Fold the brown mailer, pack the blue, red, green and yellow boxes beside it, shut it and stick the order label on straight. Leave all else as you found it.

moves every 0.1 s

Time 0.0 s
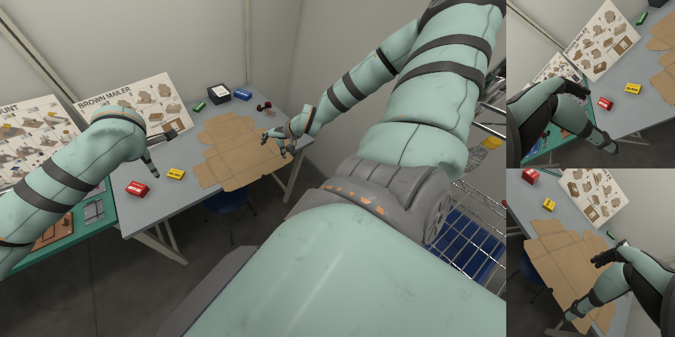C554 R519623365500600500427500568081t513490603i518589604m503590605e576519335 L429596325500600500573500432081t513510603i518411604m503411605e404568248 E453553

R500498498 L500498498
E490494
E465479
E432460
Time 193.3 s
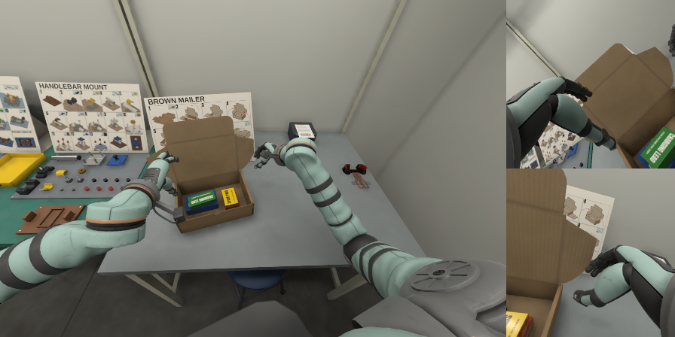C546 R508608368443582509503490599037t513515604i517564605m504566605e573614292 L453591330504582557511556418076t512505605i518416606m503416605e388582250 E478540

R520494522497505517500t500498500i501500500m500498500 L530513500507498499500t501501500i500498500m500498500
R520494523497505517500i500499500 L523510500506499499500
R519493523498505517500t500501500m500498500 L516507499504499500500t500501500
R517494520498505516500t500505500i500496500 L508504499
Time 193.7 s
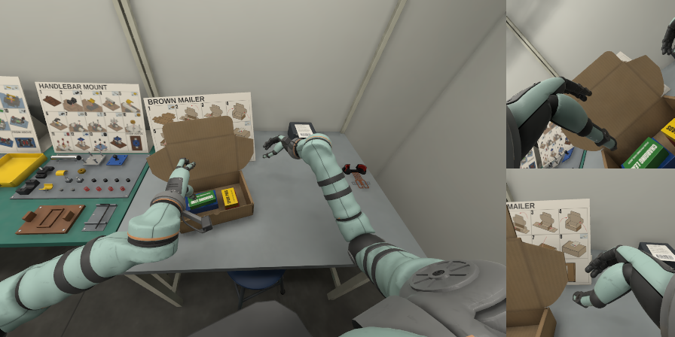C546 R516605378425565511512497599037t513515604i518564605m504564605e576613292 L462595330503578563514562423079t513506605i518414605m503415605e398592253 E478540

R514495517498504513500t500501500i500499500
R508496509499502507500
R502498502500501502500
Ri500501500
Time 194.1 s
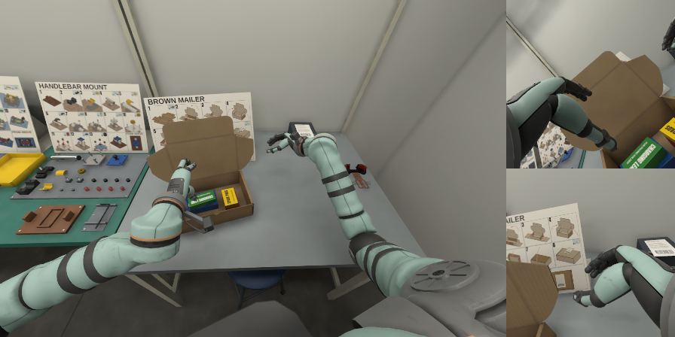C546 R519605382419558512514500599035t513516604i518563605m504563605e576613292 L462595330503578563514562423079t513506604i518415605m503415605e398592253 E478540

R499498498
hold
hold
R499498498
R498498498
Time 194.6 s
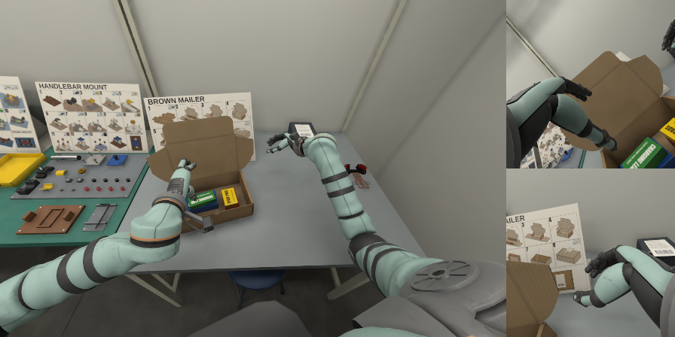C546 R519604382419558512515500599035t513515604i518563605m504563605e576613292 L462595330503578563514562423079t513506604i518415605m503415605e398592253 E478540

R498498498
hold
hold
L496491509504501500500t500501500i500499500m500499500e495491504
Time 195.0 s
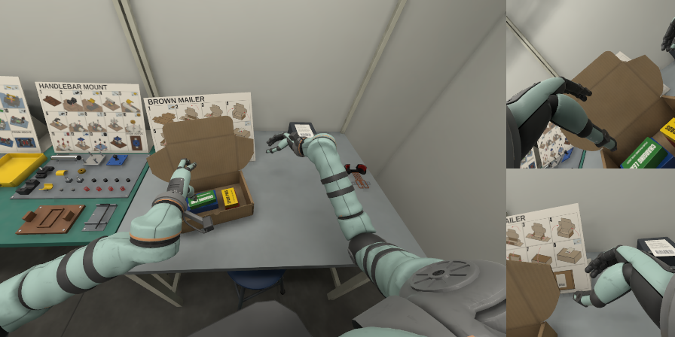C546 R518604382419558512515500599035t513515604i518563605m504563605e576613292 L462595331503577563513563423079t513507604i518415605m503415605e398592253 E478540

L493484521509501500500t500502499i500498499m500498500e493484507
L490480530512501500500m500498500e494482508
L487476535514502500500t500502499i500497499m500497500e494481509
L487474537514503500500e496482509
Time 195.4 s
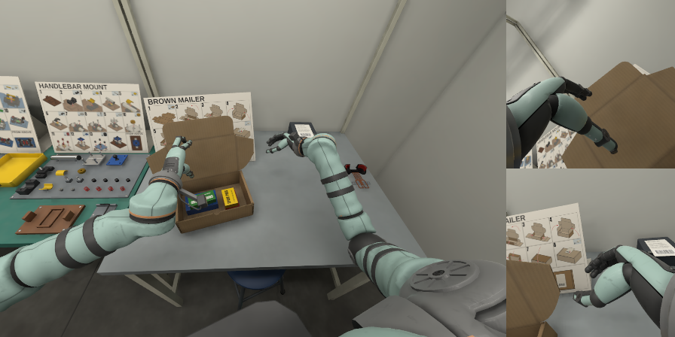C546 R518604382419558512515500599035t513515604i518563605m504563605e576613292 L458585346504564576512576436081t513509603i518414605m503412605e396585257 E478540

L487475539514503500500t500502500i500496499m500498500e500484510
L485485541512502500500i500497499e505488512
L485497541508501500500e509493513
L487508535e511498511
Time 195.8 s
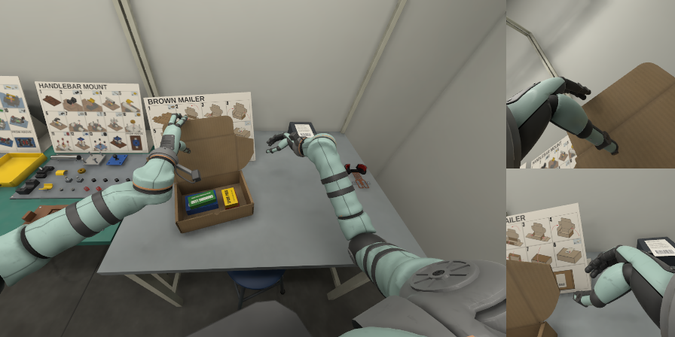C546 R518604382419558512515500599035t513515604i518563605m504563605e576613292 L452580363506553584510584446081t513510603i518411604m503411605e397579262 E478540

L491515524e511502507
L498509502
L505500483
L507498475
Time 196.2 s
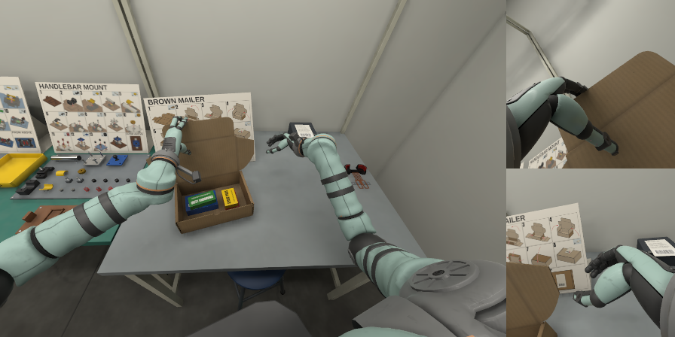C546 R518605382419558512515500599035t513515604i518563605m504563605e576613292 L452584364506553585510584447081t513511603i518408603m503411605e399581262 E478540

L508499473i499504501
L509502472i499505502e494508490
L509506471e495510489
L508513473i500506502e498515487
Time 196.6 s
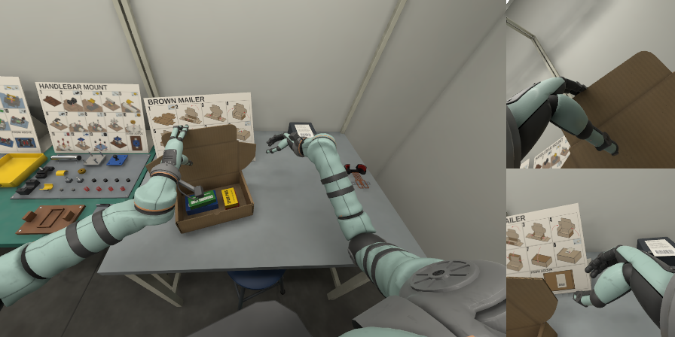C546 R518604382419558512515500599035t513515604i518563605m504563605e576613292 L455585353506552585510585448081t513511603i518404601m503411605e396585258 E478540

L507520475i500510504e500517487
L505527478i499514505e500518486
L502533483i498519508e501518485
L499537492i497525510m500506501e502516487
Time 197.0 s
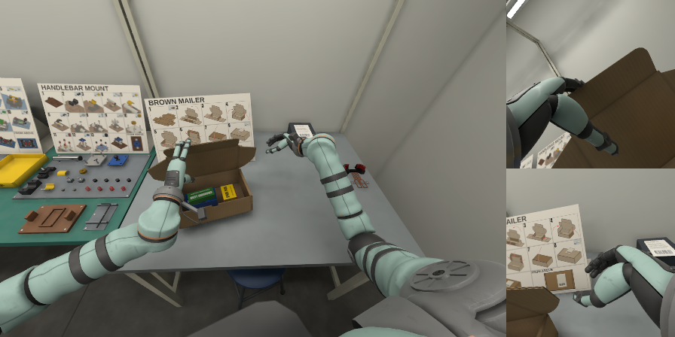C545 R518604383419558512515500599035t513515604i518563605m504563605e575613294 L457591345506550586509586450081t513511603i521396597m504405604e395592253 E478540

L497533496i496528511m499508502e502512490
L496512487i496523507m500502501
L496492475t500499500i498510502m500501500
L487485472497503500500t500497501i500499500
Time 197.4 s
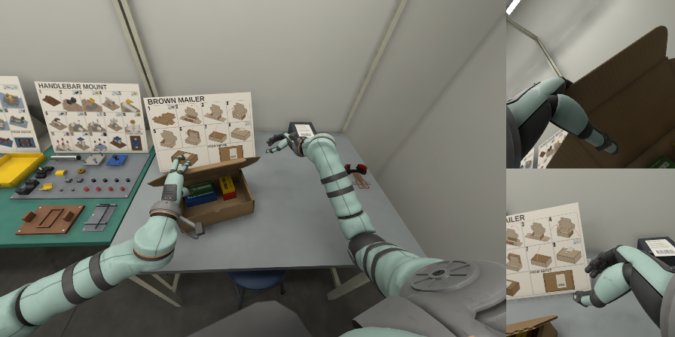C546 R518605382419558512515500599035t513515604i518563605m504563605e576613291 L457597337506552585510584447080t513511603i517424608m504412605e394595245 E478540

L476488475494507500500t500490503i501498499m500505500e465472480
L468493483491510501500t500482504i500503500m500508501
L463498492490512501500t500479503i500508500m500509500
L460498495490512500500t500501499i500492498m500502500
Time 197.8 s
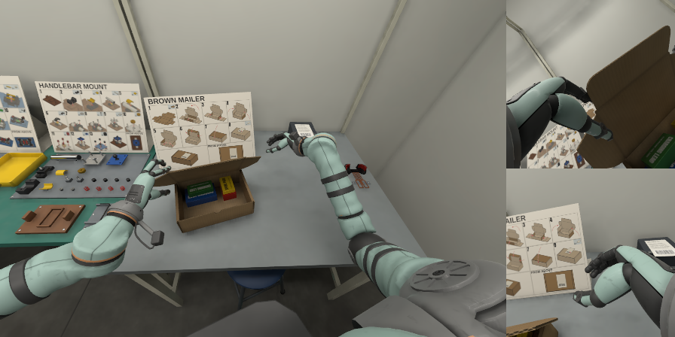C546 R518604382419558512515500599035t513515604i518563605m504563605e576613292 L444595330517562577500578437058t513495607i517429608m504419606e379580236 E478540

L461498495489511500500t500507498i501488497m500502500
L465499496489509498500t500508498i501488497m500501500e484461481
L469501500490506495500t500502499i501496498m500504500e490472487
L474502505491501491500t500499499i500502498e496484495
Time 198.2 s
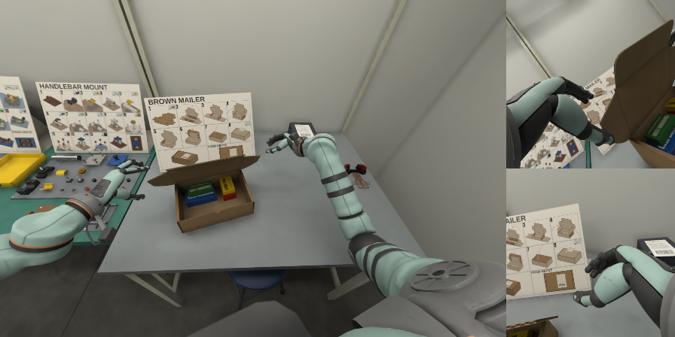C546 R518604382419558512515500599035t513515604i518563605m504563605e576613292 L428596329530573562495566425065t513500605i518422607m504422606e371564227 E478540

L479503509491496488500t500498499i500503498m500504500e499493501
L485503511491493486500t500497500i500490498
L490505512492492486500t500496500i500495499
L492504512493491486500t500484500i500507500m500506499
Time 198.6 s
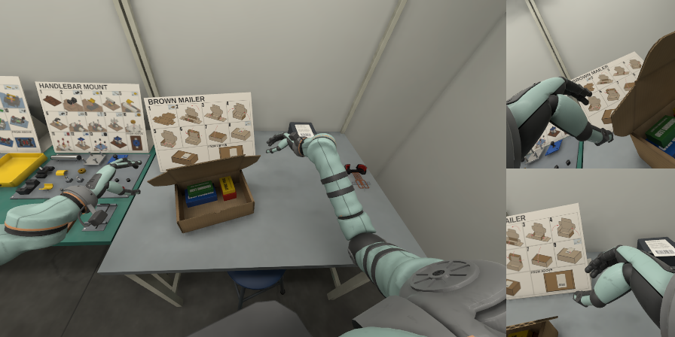C546 R518604382419558512515500599035t513515604i518563605m504563605e576613292 L422598334540573556516554418061t513496605i518418606m504426606e371562228 E478540

L493503511494490486500t500496500i500505500m500504500
L494503511494490486500t500499500i500504498
L494504511493490486500t500501499i500504498m500502500
L494504511493490486500t500501500i500504500m500501500
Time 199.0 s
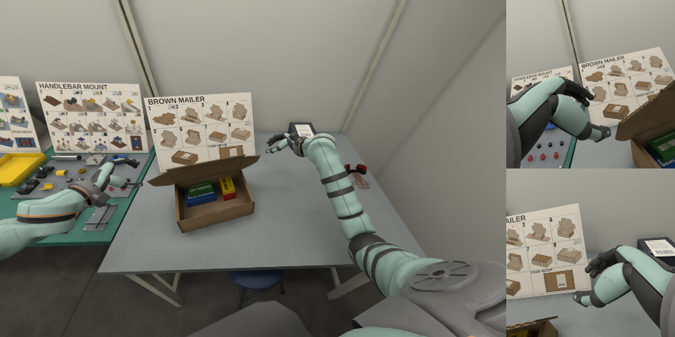C546 R518604382419558512515500599035t513515604i518563605m504563605e576613292 L419600340548569555539539417049t513491604i518427605m504430605e373564232 E478540

L494504511493490486500t500490499m500505499
L494504511494490487500t500498500i500502500m500502500
R499499499 L494504511494490487500t500497500m500504500
R493499500 L494504511493490486500i500503499
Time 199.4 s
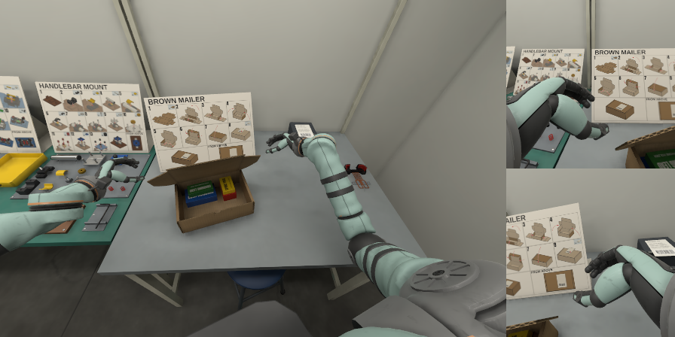C546 R518604382419558512515500599035t513515604i518563605m504563605e576613292 L416603345554563556558520421042t513487604i518430605m504434605e375566236 E478540

R486498501 L494504511493490486500t500498500i500505500m500504500e505498512
R484498501500499500500 L494504511494490487500i500505500e505498512
R486498501 L494503510495491488500i500505500
R492499500 L497502505497495493500t500493499i500504499m500502499
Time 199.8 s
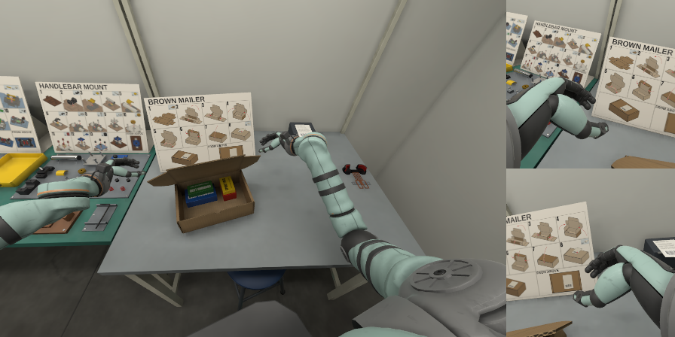C546 R512604383419558511514500599035t513515604i518563605m504563605e572613294 L414605350558558558570502428036t513485604i518435605m504437605e377566241 E478540

R497498499 L499498501499498498500t500499500i500502500m499500500
Lt500501500m500499500
L501498498
hold
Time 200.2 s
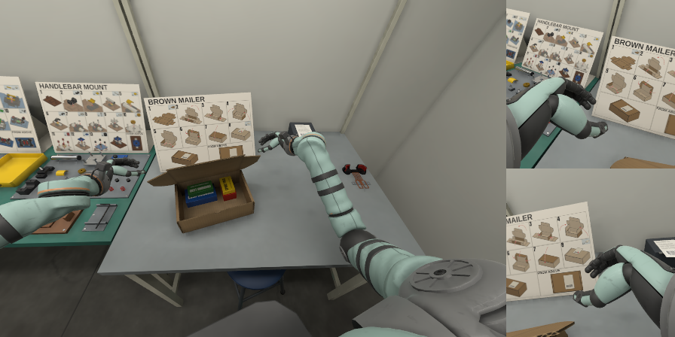C546 R511604383419558511514500599035t513515604i518563605m504563605e571613294 L413605350558557558571500429035t513484604i518437605m504436605e377566241 E478540

hold
R501499500
R502499500 L501499500
hold
L501498499
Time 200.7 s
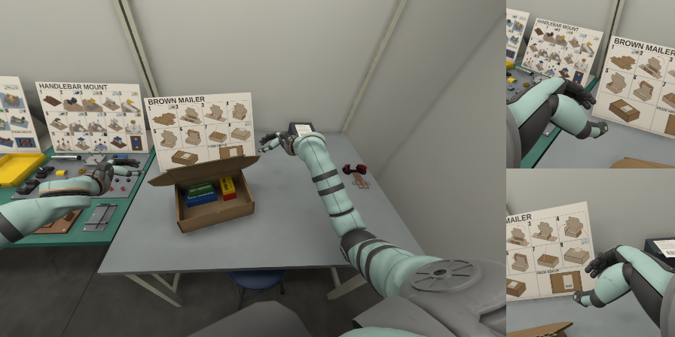C546 R511605383419558511514500599035t513515604i518563605m504563605e571613294 L414605351558557558571500429035t513484604i518437605m504436605e377566241 E478540

hold
hold
R506493491505498499500
R513487483510495497500t500499500i500501500m500501500
R516484478512494496500
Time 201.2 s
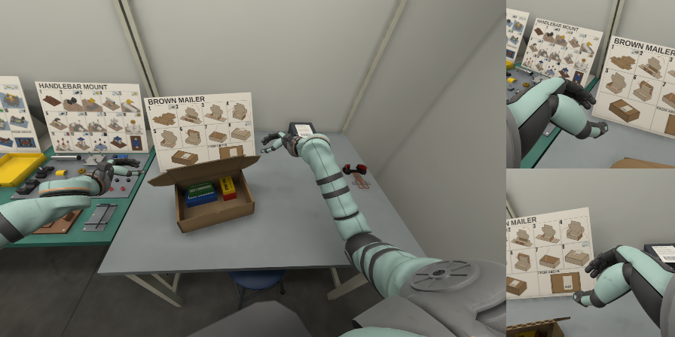C546 R513603380420558512511495599036t513515604i518563605m504563605e575613291 L414605351558557558571500429035t513484604i518437605m504436605e377566241 E478540

R517483476513493496500
R512482476513492496500
R506483476514493496500t500499500i500501500e513502486
R500484475514493496500e508504486
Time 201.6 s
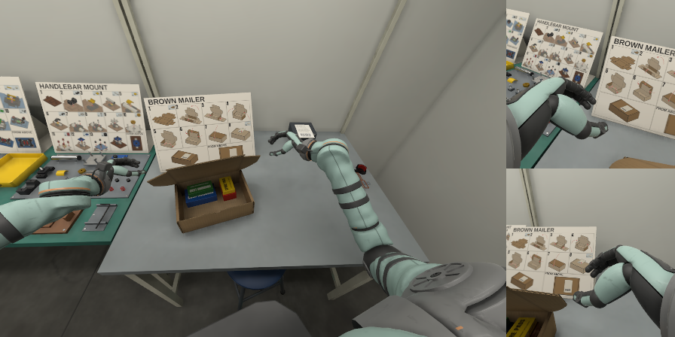C546 R519596371422561516500475597037t513515604i518564605m504564605e584614284 L414605351558557558571500429035t513484604i518437605m504436605e377566242 E478540

R494484475514492496500m500501500
R488485474514492496500
R485485474513493496500t500499500i500501500
R484485474513493496500
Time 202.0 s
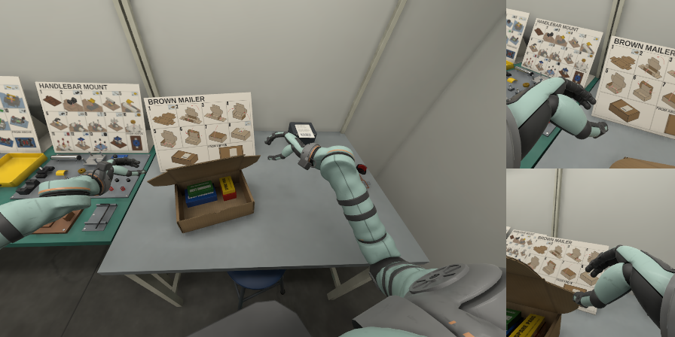C546 R515589359425562522487453587039t513514604i518565605m504565605e586616279 L414605351558557558571500429035t513484604i518437605m504436605e377566242 E478540

R484486474513493496500m500501500
R487487478512493497500
R489489482510494497500
R494493489
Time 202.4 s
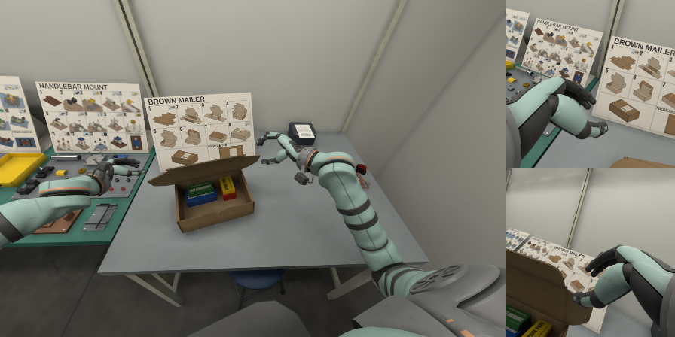C546 R509584349426562527476439575040t512513604i518566605m504566605e586616278 L414605351558557558571500429035t513484604i518437605m504436605e377566242 E478540

R498497496501499500500
hold
hold
R489499496501503495500m500499500e483506505
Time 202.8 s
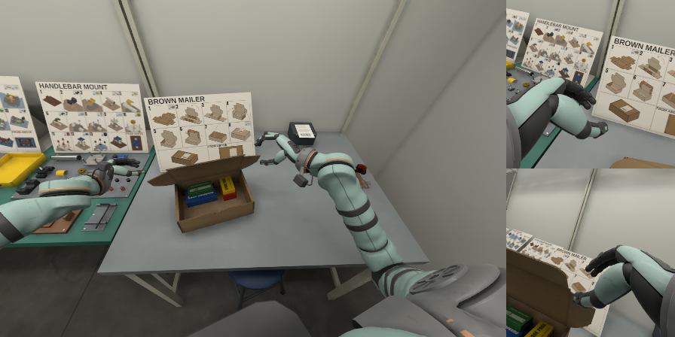C546 R508583348426562526475438575040t512513604i518566605m504566605e586616277 L414605351558557558571500429035t513484604i518437605m504436605e377566242 E478540

R478499493501507490500i500499500m499500500
R472497491501509488500t501505500i500496500m500499500
R470497491502510487500t500502500i500498500m500498500
R472498491503510488500t500503500i500498500
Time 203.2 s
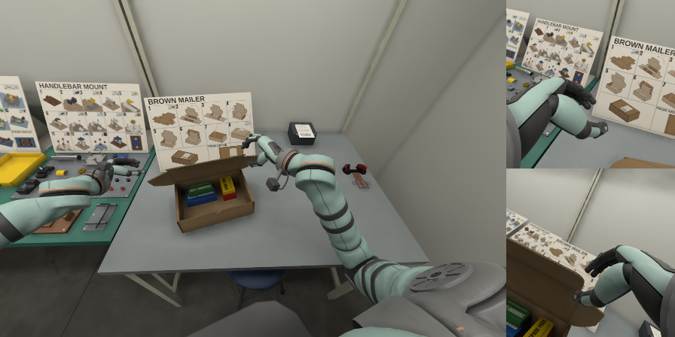C546 R499584346439571535474441576037t513515604i518563605m503565605e570620283 L414605351558557558571500429035t513484604i518437605m504436605e377566242 E478540

R476498491504509489500t500508499i500494499m500496500
R480498492504508490500t500503500i500496500m500496500
R483498493504507491500t500503500m500499500
R484499494504507491500t501508499i500494499m500497499e481497507
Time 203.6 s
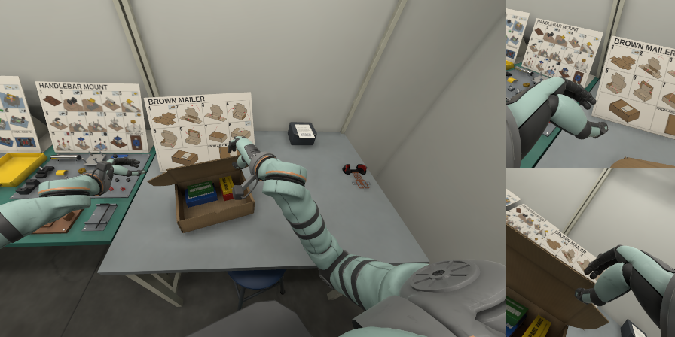C546 R488584343459578548475440576028t513520604i518559605m504561605e555621285 L414605351558557558571500429035t513484604i518437605m504436605e377566242 E478540

R486499494504506492500t500502500i500498500m500496500e489494511
R493499496503503496500t500504499i500496499m500497500e495496508
Rt499497501i500501501m500500501e499499504
R501499499500500500500t500501500i500499500m500499500
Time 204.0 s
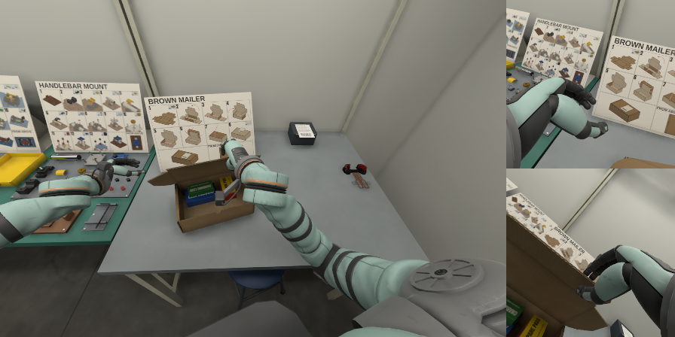C546 R485584342468578553475439575020t513524603i518555605m504558605e553619287 L414605351558557558571500429035t513484604i518437605m504436605e377566242 E478540

R501498499t500508498i500495499m500497499
Rt500503500i500496500m500495500
Rt500501501i500497500
Rt500500502i500498501m500496501
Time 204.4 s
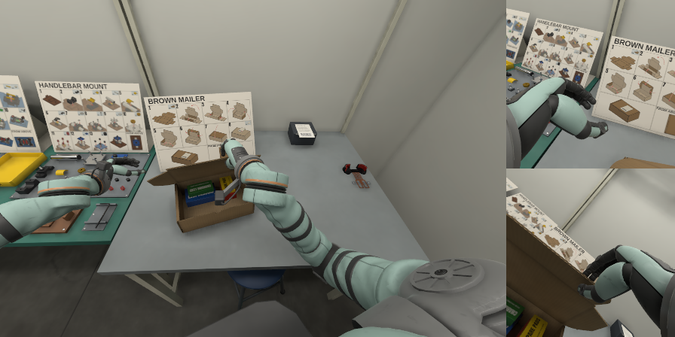C546 R484584342468578553475439575013t513528603i518552605m504555605e552619287 L414604351558557558571500429035t513484604i518437605m504436605e377566242 E478540

Rt500502501i500496500m500495500
Rt500504500i500496500m500495500
Rt500505500i500495500m500494500
Rt500505500i500495500m500495500
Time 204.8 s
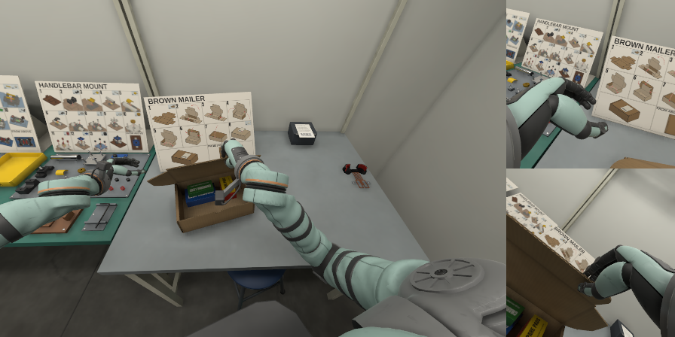C546 R484584342468578553475439575007t513530605i518548605m504549605e552619287 L414604351558557558571500429035t513484604i518437605m504436605e377566242 E478540

Rt500505500i500495500m500494500
Rm500495500
Rt500508497i499495498m500498498
Rt501516493i499491495m500496496
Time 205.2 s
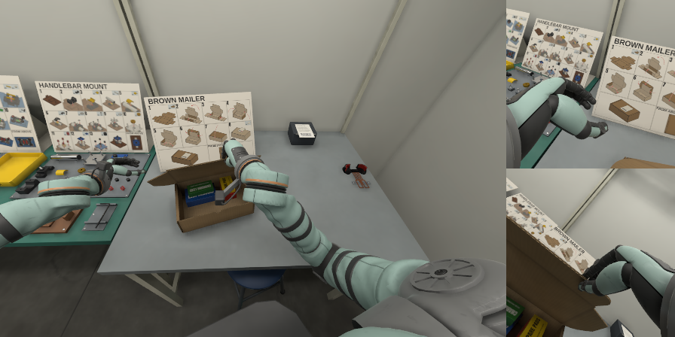C546 R484584342468578553475439575000t513532605i518544606m503545606e552619288 L414604351558557558571500429035t513484604i518437605m504436605e377566242 E478540

Rt502521490i499488494m500494496
hold
hold
Rm501493497
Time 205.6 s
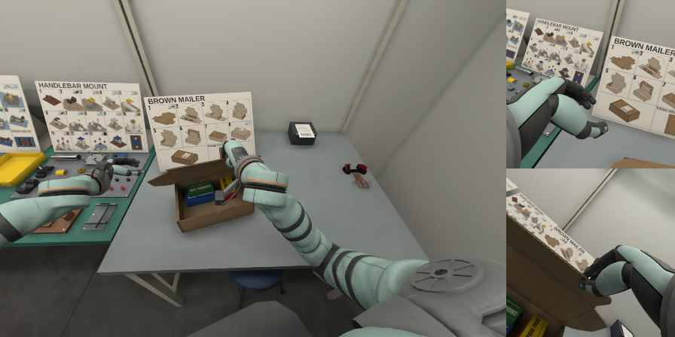C546 R484584342468578553475439575000t513534604i518544605m503545605e552619287 L414604351558557558571500429035t513484604i518437605m504436605e377566241 E478540

Rt502519492
hold
R501499500501500500500
R500500501507501502500
R500501502513502503500
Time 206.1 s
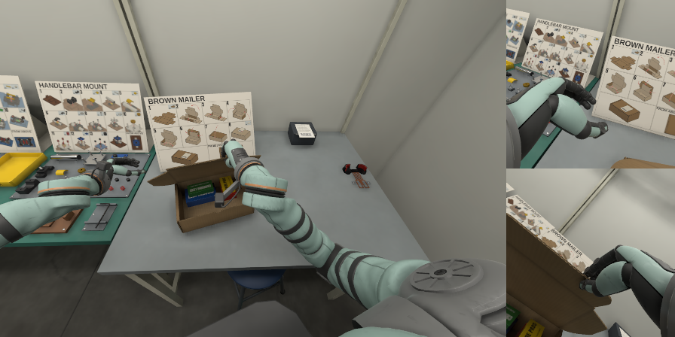C546 R484584342467574559477433571000t513534604i518544605m504545605e555619287 L414604351558557558571500429035t513484604i518437605m504436605e377566242 E478540

R499502503515502503500
R498503506516502503500
R497504509517503503500
R496505511517504503500i498487494e514497501
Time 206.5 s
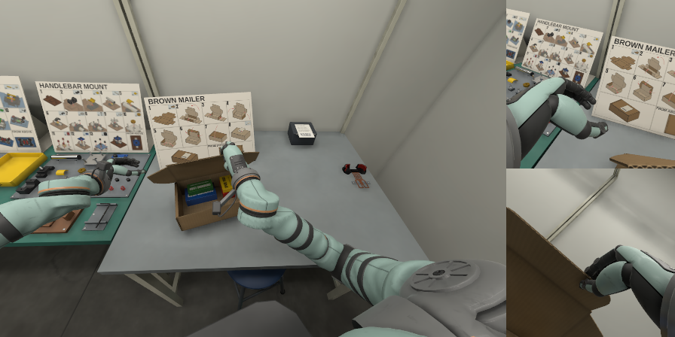C546 R483584346467555576483417553000t513535604i519545605m504545606e563619287 L414604351558557558571500429035t513484604i518437605m504436605e377566242 E478540

R496506513516503503500
R496506515516502503500
R495508517516501504500
R495509518516500505500
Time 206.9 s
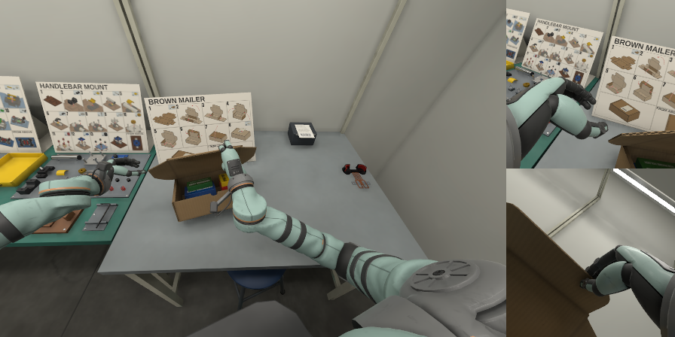C546 R481586352467536587489407534000t513536604i518546606m503546606e566618288 L414605351558557558571500429035t513484604i518437605m504436605e377566242 E478540

R495511518515500505500t502516493i498484493m500491495
R495513519515500505500
R495514518515500505500
R496513515513500504500
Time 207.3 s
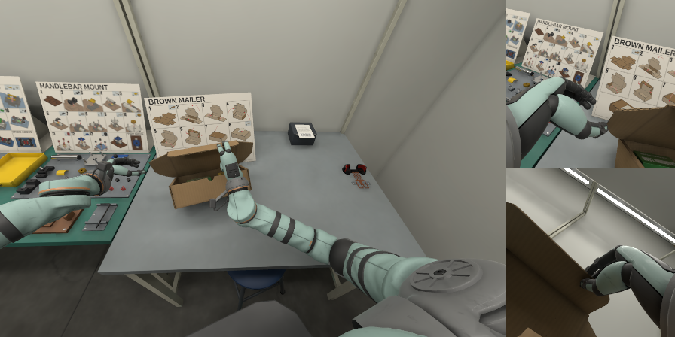C546 R478590360465512593496401512000t513536604i519546606m502546606e564617290 L414605351558557558571500429035t513484604i518437605m504436605e377566242 E478540

R498508508508499503500
hold
Rt502515493m502490494
hold
